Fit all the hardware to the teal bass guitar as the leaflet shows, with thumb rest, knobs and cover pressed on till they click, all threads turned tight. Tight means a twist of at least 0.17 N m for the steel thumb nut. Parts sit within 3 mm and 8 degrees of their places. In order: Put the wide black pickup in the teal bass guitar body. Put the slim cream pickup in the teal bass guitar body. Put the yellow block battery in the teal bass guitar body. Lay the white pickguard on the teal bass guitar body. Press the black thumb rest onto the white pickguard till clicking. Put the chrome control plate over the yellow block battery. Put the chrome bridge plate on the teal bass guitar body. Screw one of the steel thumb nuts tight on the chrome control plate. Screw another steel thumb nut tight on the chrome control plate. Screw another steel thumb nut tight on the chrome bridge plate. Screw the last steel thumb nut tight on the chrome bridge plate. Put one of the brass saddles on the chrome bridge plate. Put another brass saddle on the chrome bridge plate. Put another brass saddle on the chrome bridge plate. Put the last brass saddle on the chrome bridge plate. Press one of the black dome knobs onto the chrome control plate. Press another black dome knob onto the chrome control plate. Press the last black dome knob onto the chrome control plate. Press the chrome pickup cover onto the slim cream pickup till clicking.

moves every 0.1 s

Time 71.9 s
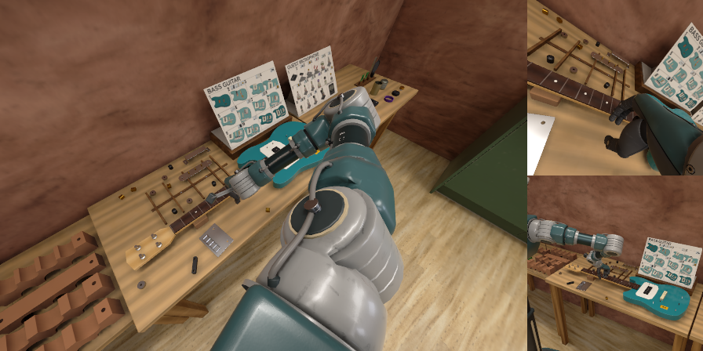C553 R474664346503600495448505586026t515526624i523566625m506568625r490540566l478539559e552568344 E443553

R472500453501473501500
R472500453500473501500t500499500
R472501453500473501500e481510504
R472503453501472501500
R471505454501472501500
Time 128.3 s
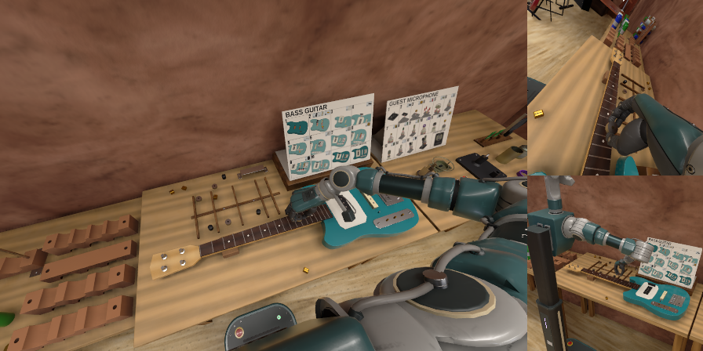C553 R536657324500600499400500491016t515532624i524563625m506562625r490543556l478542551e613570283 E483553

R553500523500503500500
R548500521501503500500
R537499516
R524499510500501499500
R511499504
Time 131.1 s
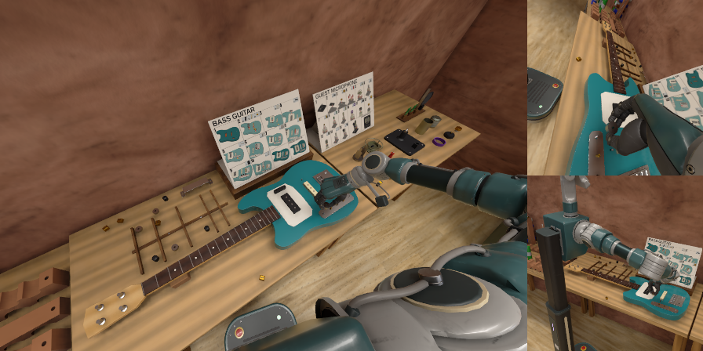C553 R559657335501600499400500495016t515532624i524563625m506562625r490543556l478542551e616565280 E483553

hold
hold
R501508499
R502517500
R502522500
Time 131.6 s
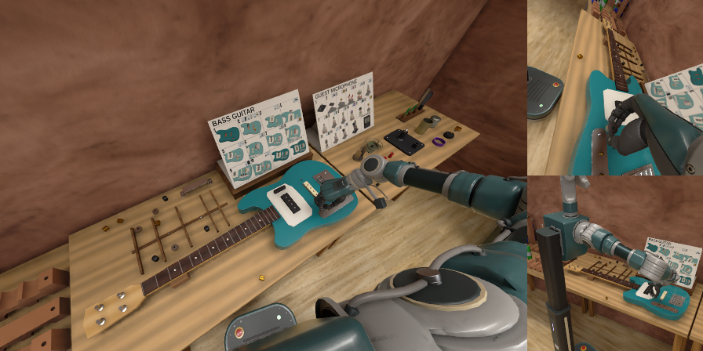C553 R560661335500600499400500495016t515532624i524563625m506562625r490543556l478542551e615567281 E483553

R500520500
R500512499
R499504499
hold
hold
hold
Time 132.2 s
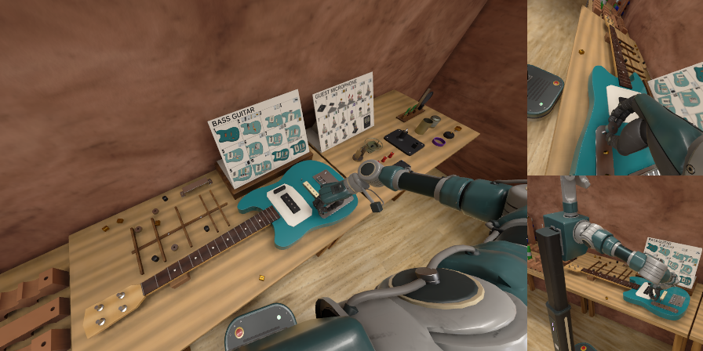C553 R560666335501600499400500495016t515532624i524563625m506562625r490543556l478542551e614571282 E483553

Re500504498
Re501508493
Re501511491
Re500511493
R500499498e500512492
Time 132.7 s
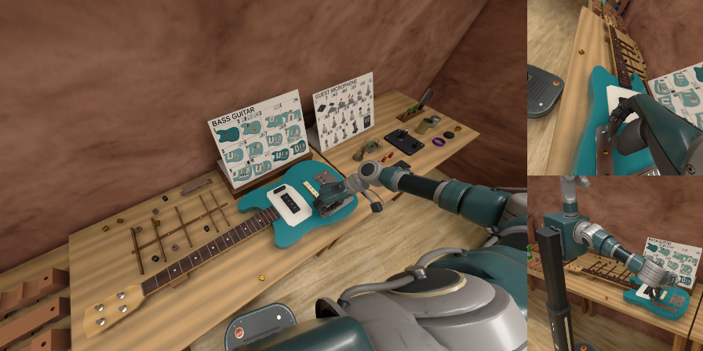C553 R560666335501600499400501495016t515532624i524563625m506562625r490543556l478542551e614575279 E483553

Re500514490
R499500498500501500500e499517489
Re498518489
Re496521488
Re495523487
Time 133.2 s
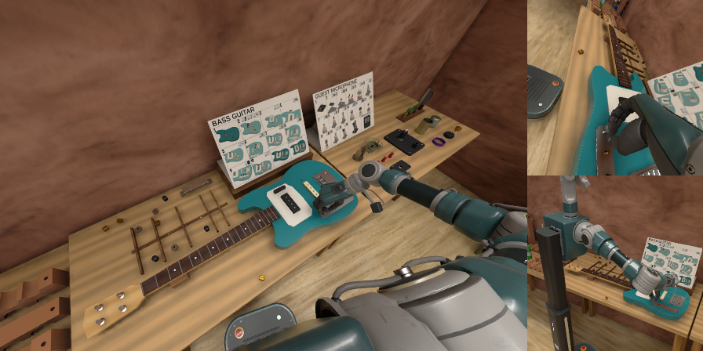C553 R560666335501600499400501496016t515532624i524563625m506562625r490543556l478542551e613583273 E483553

Re493525487
R499499498e491527487
Re488529486
Re485531487
Re485528490
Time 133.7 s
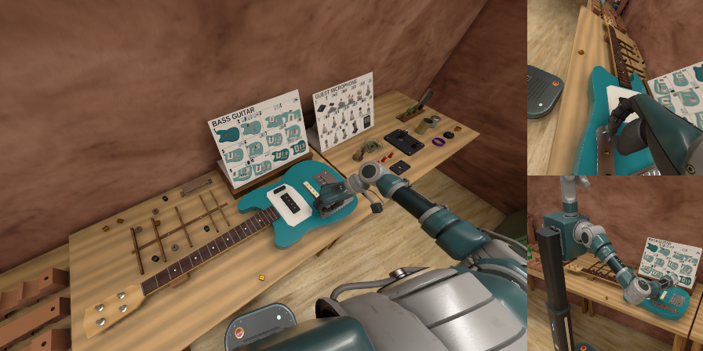C553 R561666336501600500400501496016t515532624i524563625m506562624r490543556l478542551e608598266 E483553

R499500498
hold
hold
hold
R500504501499500500500
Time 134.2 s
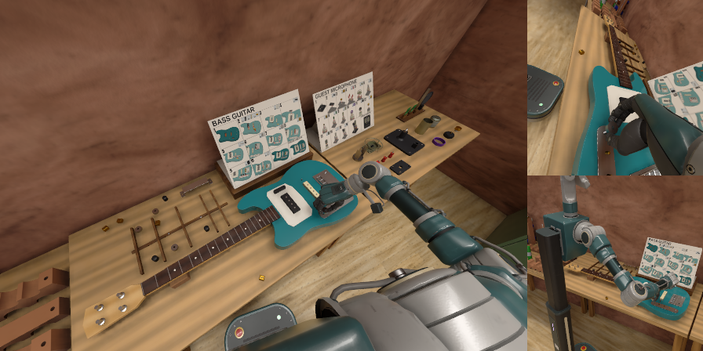C553 R561666335501600500400501496016t515532624i524563625m506562624r490543556l478542551e606602264 E483553

R501508501
R500508500
R500506499
R500507499
R499507499
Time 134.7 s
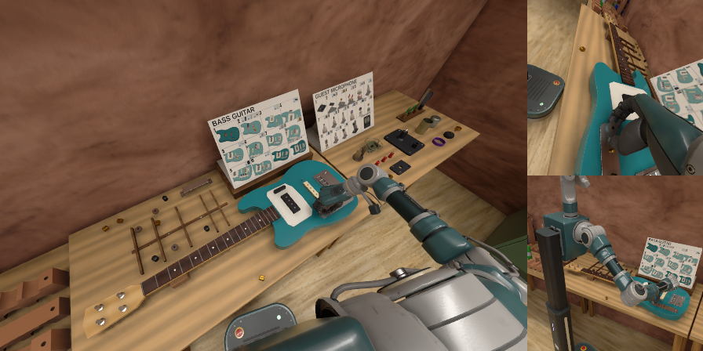C553 R561671336501600499400501496016t515532624i524563625m506562624r490543556l478542551e605603265 E483553

R499505499
hold
hold
R499500498501516500500
R498500498502533500500t502515495m500494498
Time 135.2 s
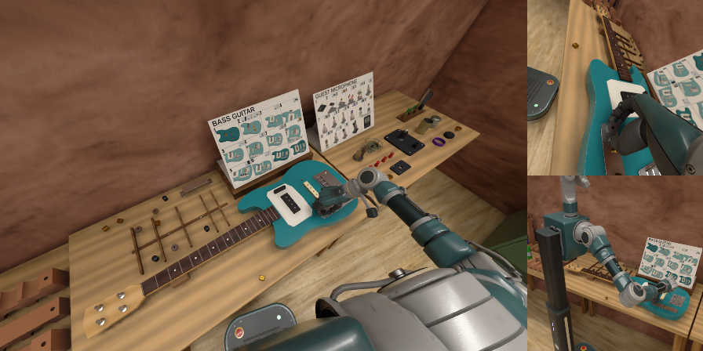C553 R561671336501600499400501504016t515531624i524563625m506562624r490543556l478542551e605604263 E483553

R498500498501544500500e504504460
R498500498500549500500
R498500498500551500500e492514458
R498500499501550501500
R497500499501551501500e458540459
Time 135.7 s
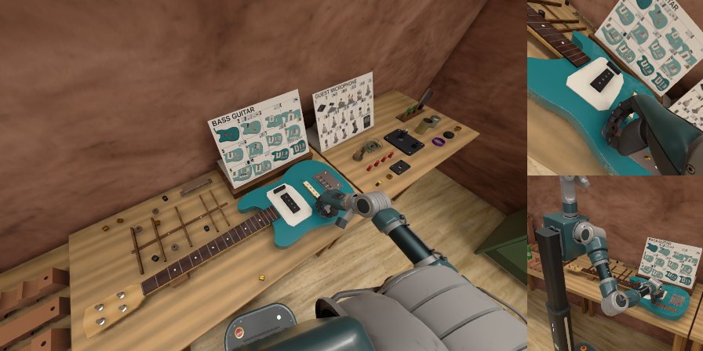C553 R561671336500600500446500584016t514531624i524562625m506562625r490543556l478542551e602610242 E483553

R497500499500552500500
R498500500500554500500
R498500500500556500500
R498500500499557500500t504516495i499492498m499495498e423533501
R498500500499558499500e455518518
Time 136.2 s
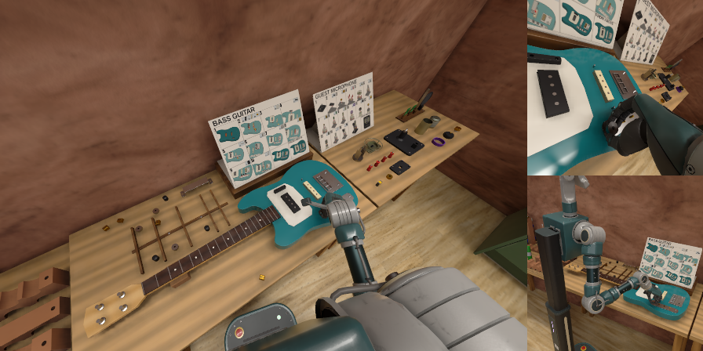C553 R562671336499600500543500590016t514531624i524563625m506562625r490543556l478542551e565633232 E483553

R499500500499560499500e484508532
R500501501500561499500e493505543
R501500501500561499500e485505549
R501500501499560499500
R501500501499559500500t503512497i499495498m500497499e453503547
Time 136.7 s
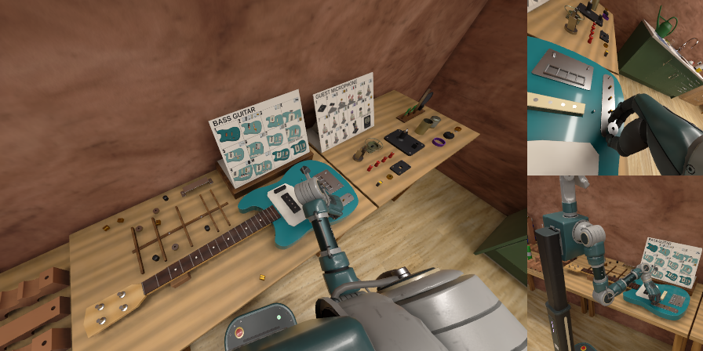C553 R563671336500600501599500513016t514530624i524561625m505561624r490543556l478542551e553636252 E483553

R500500500499552500500t501505499i500499500m500499500
R500500500499539500500t501500500i500501500m500501500e455495532
R500500500499509499500t501500500i500502500m500502500
R499500499500478499500t502499500i500503500m500502500
R500499498501457500500i500503500m500502500
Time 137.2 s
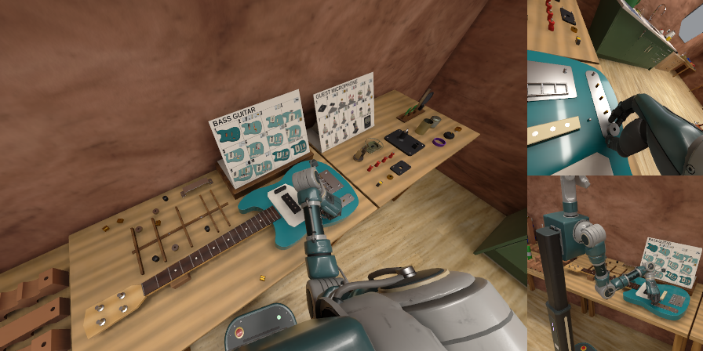C553 R563672336500600500599500483022t514527624i524564625m505564625r490543556l478542551e541636259 E483553

R500499498500447500500
R499499498500442500500t500500499
R499499499501442500500e562488460
R499499499501442500500
R499499499501441500500t499501500
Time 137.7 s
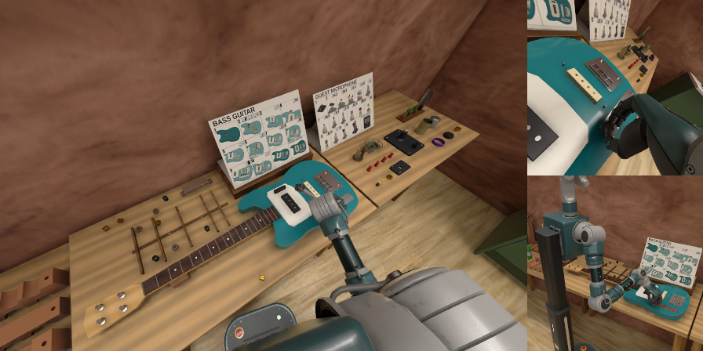C553 R562672337501600500563499578024t515526623i524566625m505564624r490543556l478542551e568632240 E483553

R498499499501441501500e580458487
R498499500500443501500
R499498500500446501500t501500500i500501500m500501500r500499502l500499501
R499498500501449501500m501502500r500498506l501498505
R499498500501457501500i500501500r500498504l500498504
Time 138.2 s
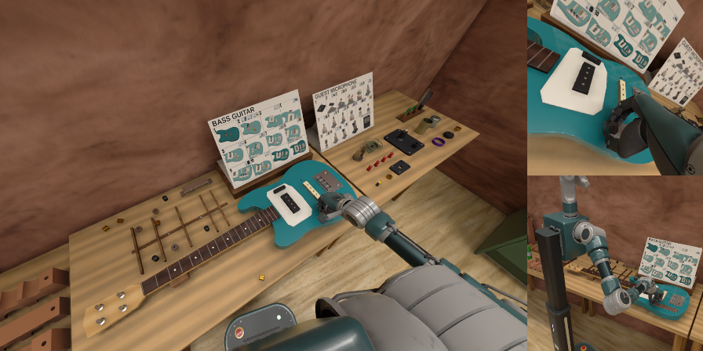C553 R560672336501600500468500595025t515527624i524566625m506566625r490541559l479540554e606605243 E483553

R499498501501468501500r500497504
R499498501500474501500t500500501r500498503l501498503
R499498500500475501500r500499503
R501498501501476500500r500500502
R502499501501477499500r500500502l500500501
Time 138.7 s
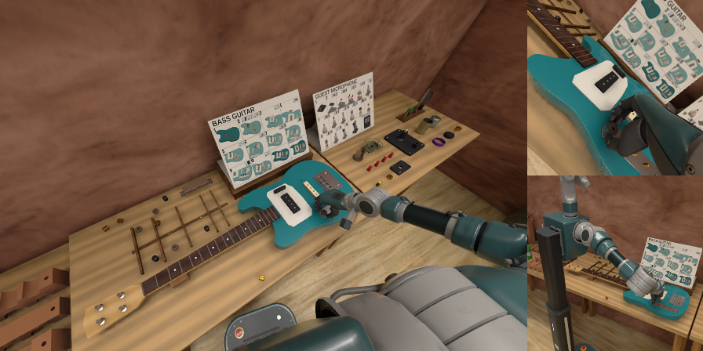C553 R560672336501600500427500569025t515527625i524567625m506567625r490539564l479538557e618579264 E483553

R501499500500477499500
R499499499500477500500r500501501l500501501e495516498
R498499498500477501500r500501501
R498499497500475500500l500501501
R498499499500463500500l500500501
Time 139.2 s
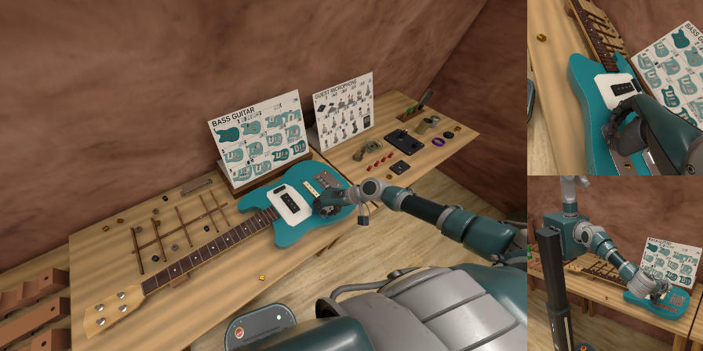C553 R561672336501600500404501529025t515527625i524567625m506567625r490540565l479539559e616583267 E483553

R498500500500450500500l500500501
R498500500500443500500
R499500499500442499500t500503500i500499501m500499501
R499499499500448499500t500506500i500496501m500496501
R500499499500460499500i500495500
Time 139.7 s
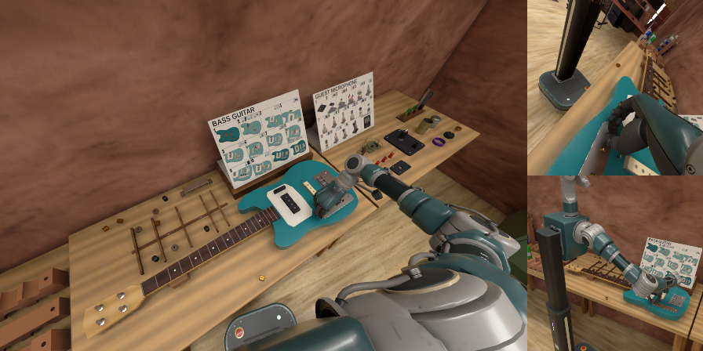C553 R561672336499600501417500444022t515529625i524566626m506566626r490540566l479539560e603597281 E483553

R500499499500489499500t500505500i500493500m500494500
R500500498500520499500t500504499i499495499m500498499
R501500498500542499500t501510497i498493498m500497498r500500498l500501498
R501500498500554500500t503517494i498491496m500495496r500500497l501500497
R501499499500559500500t504517494i498491497m500493497l501500497e528476466
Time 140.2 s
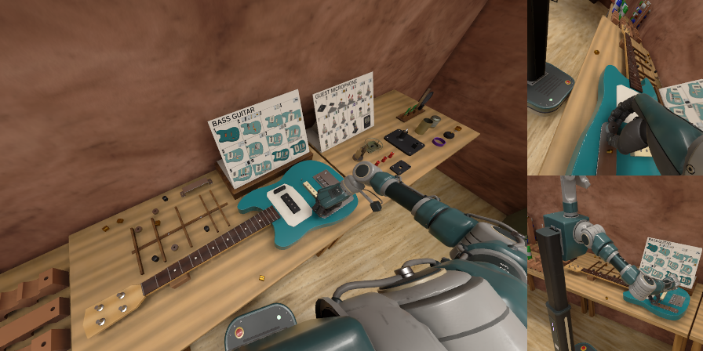C553 R561672336501600500401501488016t513532624i524564626m506562625r490540563l479539557e608594274 E483553

R500499499500558500500t505518494i498489496m499492497r500500497l501501497
R499498499501546501500r500500497l501500498
R499498500501532501500t505516495i498488496l500500498e513476493
R499498500501526500500t505517495r500500497l500500498
R499498500501524500500t505514496i498489497m500494498l500500498
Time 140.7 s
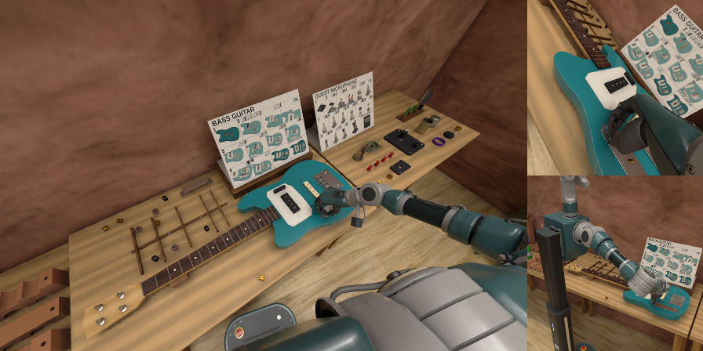C553 R561672336501600500417501555015t514532624i524564626m505561624r491540559l479540554e617580267 E483553

R498498499501523500500t503512497i498490498m501497499r500501497l500501498e504489498
R497498498500523501500l500501498e501506486
R496498498500524501500t502513496e497527469
R498499498500525501500t503516495m500497499r499501499l500501499e491541460
R499499498500526500500t505518494i499491497m500496498
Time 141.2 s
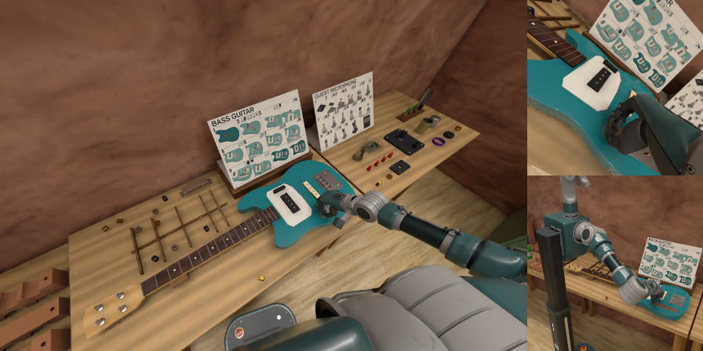C553 R560672336500600500448500585015t513531624i524562626m506561625r490541557l479541551e616587256 E483553

R498499499500528500500t506520494m499495498r499502499
R498499499499536500500i498490496
R498499499499545500500t506519494
R498499500500552500500i497489496
R498499500500556500500e422558487
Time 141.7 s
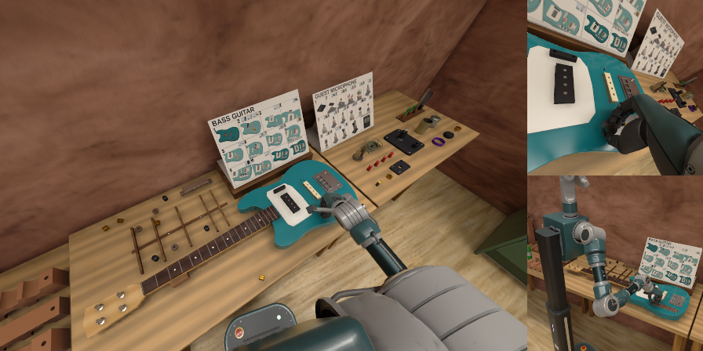C553 R561671336500600500512500599015t514532624i524563626m505560625r490543556l478541551e592618236 E483553

R498499501499558500500
R499499501499558499500
R499500501499558499500e439524532
R499500501499559500500e457513543
R500499502499559500500
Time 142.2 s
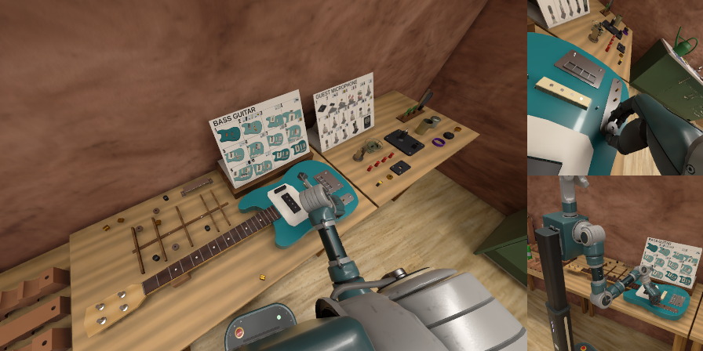C553 R563672336500600501597500526015t514530625i523562625m505559624r490543556l478541551e559635246 E483553

R500499502499558499500t504517495i499491497m500497499e450503548
R499499501499552499500t502508498i500498499m500499500
R500499501499543500500t501501500i500502500m500501500e458495537
R499501501499526500500t503500500i500503500m500501500e467495524
R498504500499510500500t503500500i500504501m500502500
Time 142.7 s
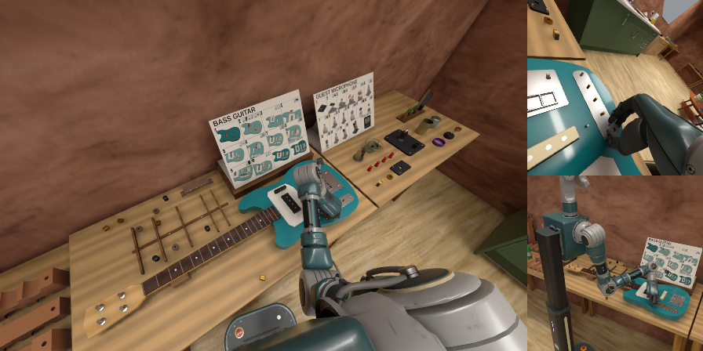C553 R564672336501600501589499454020t511527625i524563625m505561625r490543556l478541551e537635264 E483553

R498504499t503500500i500504501m500502500
Rt502498499i500505500m500504499
Rt503499499i500506500m500505500r500498503l501498503
Rt503500499i500507500r500498506l500498505
Ri501507501m501502501r500499504l500499504
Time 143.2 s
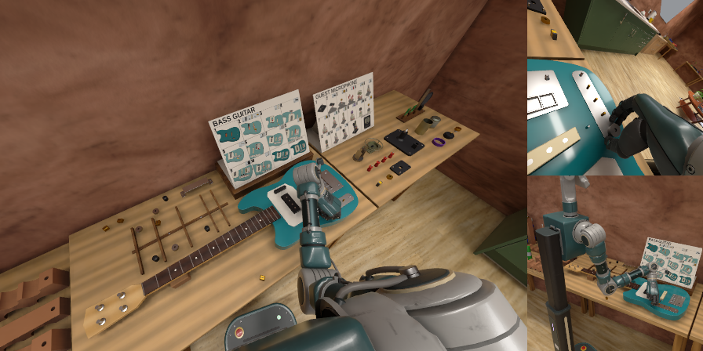C553 R564673336501600501589499454026t515525624i523566624m505566624r490541560l478539555e535635265 E483553

R498500498500487501500t500501500r500500502l500500502
R498497498500472501500r500500502l501500502
R498497498499457501500i501503501m501501501
R499498498500447500500i500498500m500501500r500500502e551502460
R498499498500443500500i500497500r500500502l500500502e568495459
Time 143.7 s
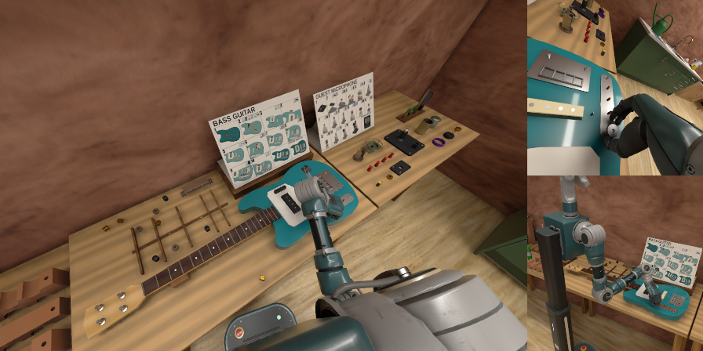C553 R563672336501600501598499520029t516525624i524569625m507568625r490541563l479539557e549637252 E483553

R498500498500441501500t499502500i500497500r500500502
R498501499499441501500r500500502l500500502
R497500499500441500500
R497499499501441501500t500503500e576459485
R498501500500442501500t500502500r500499501
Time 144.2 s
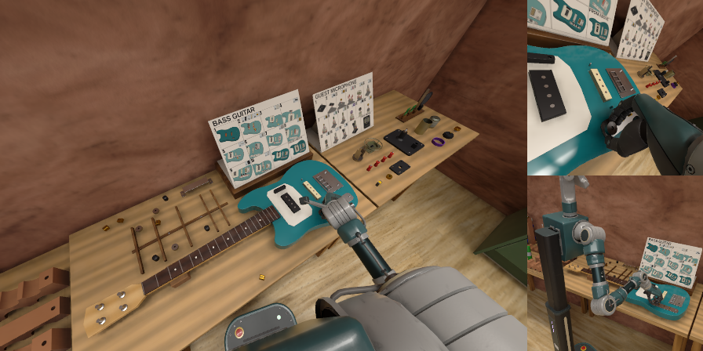C553 R562672337501600500529499596025t515527624i524567625m506568625r490541565l478539560e585624237 E483553

R498500500500445501500t501500500
R498499499500449501500t500499500e567430531
R498498499501456501500
R499498500501466501500
R500499500500474501500
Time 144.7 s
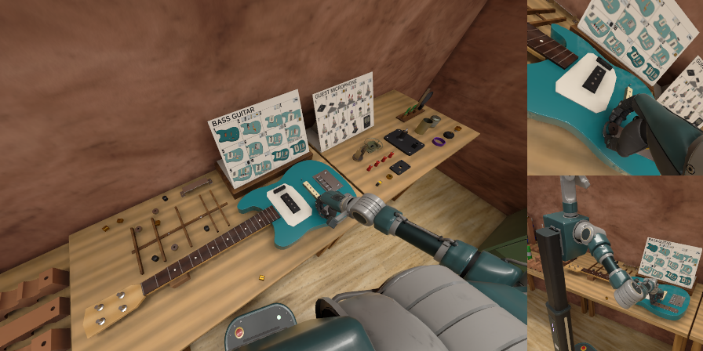C553 R560672336500600501451500587026t515527625i524567625m506568625r490540566l478539560e614592252 E483553

R500499500500478500500
R500499501500478500500
R501499500500478499500e502472531
R503499501500479499500
R500500499500479500500
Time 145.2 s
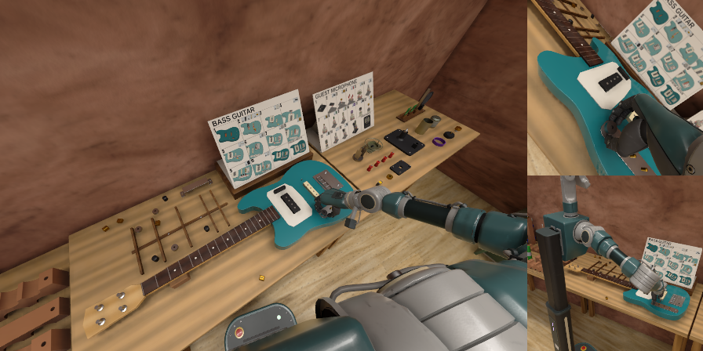C553 R561672336501600500423501564026t515526625i524567625m506568625r490540566l478539560e618576268 E483553

R498499498500479500500e495520494
R498499497500479500500
R499499498500477500500
R499499500500466500500
R499500499500452500500
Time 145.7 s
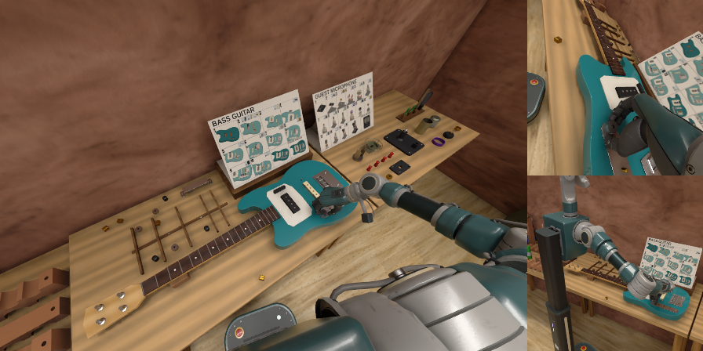C553 R561672336501600500401501513026t515526625i524567626m506568625r490540566l478539560e614586268 E483553

R498500499500443500500
R498500499500442499500t500502500i500498500m500499500
R499499499500448499500t500506500i500494500m500496500
R500499499500458499500
R501499499500485499500t500505500i500499500m500495500
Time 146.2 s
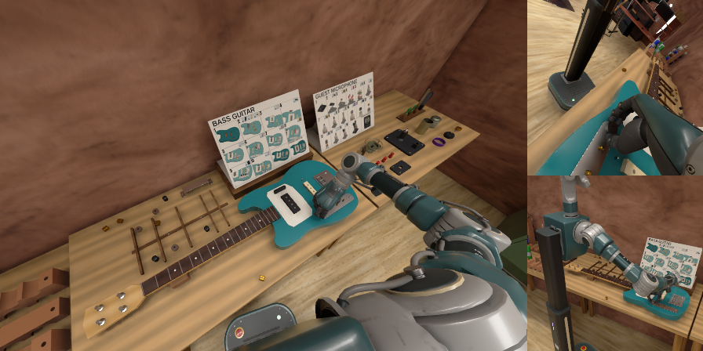C553 R561672336499600501427500432020t515530625i524565626m506564625r490540566l478539560e601597283 E483553

R501500499500517499500t500499499m500495500
R501500498500541499500t500502499i499496499m501500500
R500500498500553500500t501508498i499492498m500498499r500501499l501500499e527483468
R501499499500558500500t502515496i499490497m500496497r500500497l501500497
R501499499500558500500t503519494i498490497m499492496
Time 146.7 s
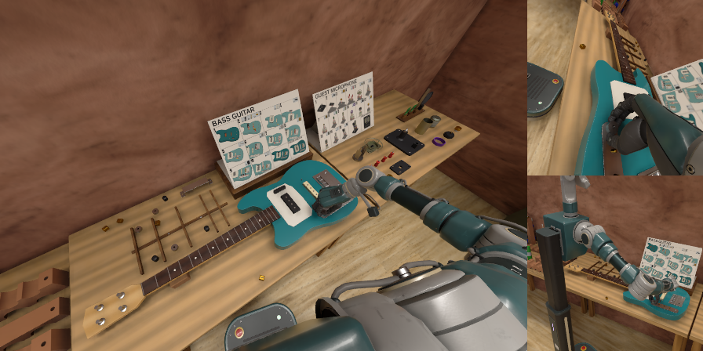C553 R561672336501600500400501507017t514532624i525564626m507564625r490540564l479539558e611591271 E483553

R500498499501547501500t504517495r500500497l501500497
R499498500501533501500i498489497r500500497l500500498e512477492
R499498501501526500500r500500497l500500498
R499498500501523499500t503512496i499491497m500495498r500500497l500500498
R499498499501522500500t502512497m500496499r500500497l500501498
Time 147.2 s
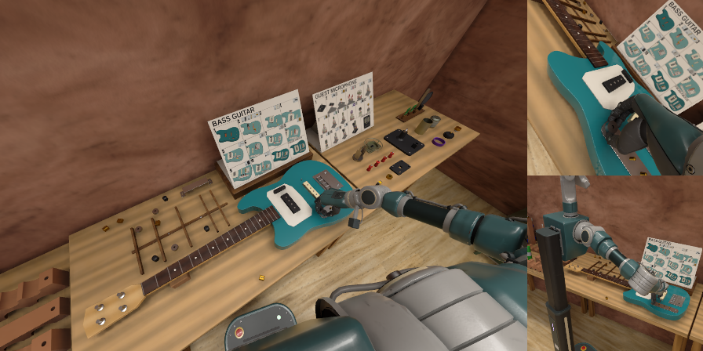C553 R561672336501600500420501560016t515532624i525564626m506562624r490540560l479540554e617578267 E483553

R498498499500522501500l500501498e503498493
R497498499500523501500r500501498l500501498e500517478
R497499499500524501500t502514496i498492498r500501498l500501498
R498499498500524500500t503517495i498492498
R498499499500525500500t504519494i498491498m500495498r500501499l500501499
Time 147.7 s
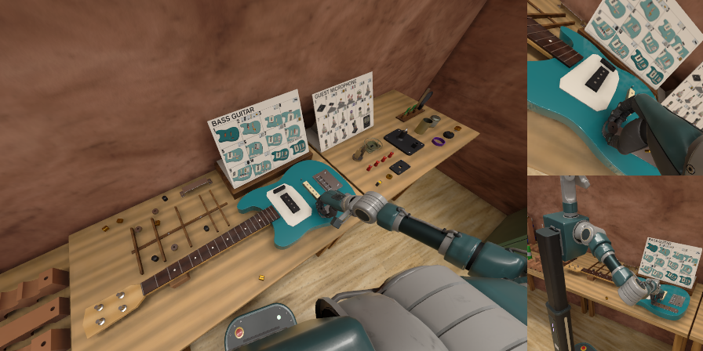C553 R560672336500600500452500588016t514531625i524563626m506562625r490541557l478541551e616588256 E483553

R498499499500532500500
R499499499500541500500i498491497r499502499
R499500500500548500500
R499500500499554500500e428564479
R499500500499558500500
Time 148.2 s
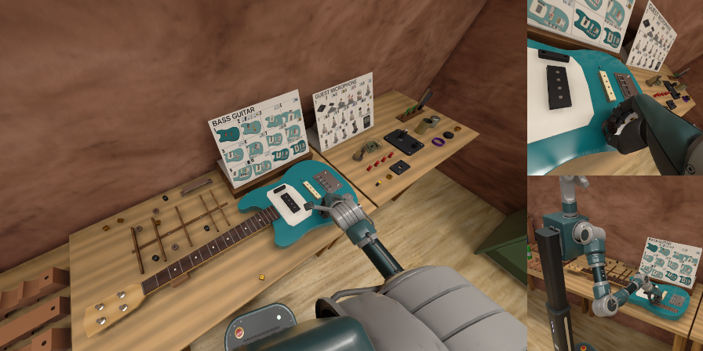C553 R562672337500600501533500594016t515531625i524563626m506561624r490542556l478542551e591620237 E483553

R499500501499559499500e421545510
R499500501499558499500
R499500501499558500500e439522535
R500500501499559500500e451512543
R500499501499559499500
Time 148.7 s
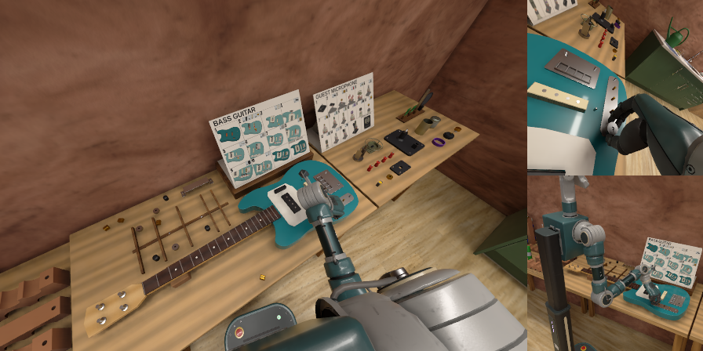C553 R563672336500600501599500515016t514530625i524561625m506560624r490542556l478542551e557636248 E483553

R500499501499556499500t503512497i499495499m500498499
R500499501499548500500t501503499i500501500m500501500
R499499501499529500500t502500500i500502500m500501500e468496527
R499500500499498500500t502500500i500503500m500501500
R499500498499470500500t503500500i500503500m500502500
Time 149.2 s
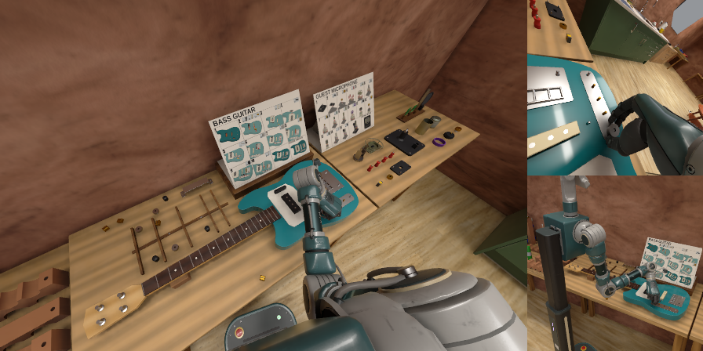C553 R564672336501600501596499472021t513527625i524563625m506563625r490542556l478542551e539636261 E483553

R499499498500453500500t502499500i500504500m500502500
R499499498500445500500t501499499i500504500m500503500e561498460
R498500497499442500500t500499499m500502500
R498501497499441501500
R497500498500441501500
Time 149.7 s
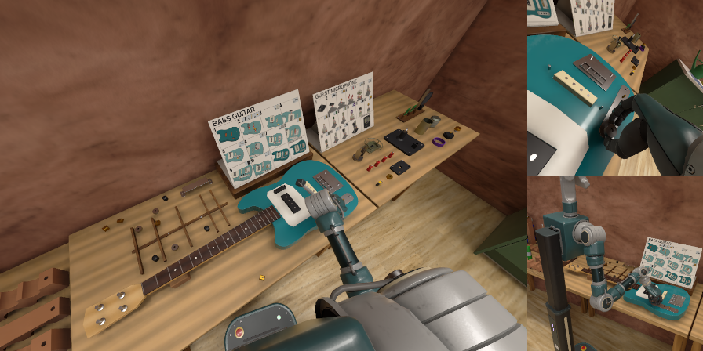C553 R563672337501600500574499567028t515523624i524567625m506565624r490542556l478542551e566633242 E483553

R496499498500441501500t499501500e574464479
R496501498500441501500t499502500e578452493
R498500499500443501500t500501500r500499501l500499501e577441508
R498500499500446501500t500501500m500501500r500497503l500500503
R498499499500451501500m500502501r500498506l500499504
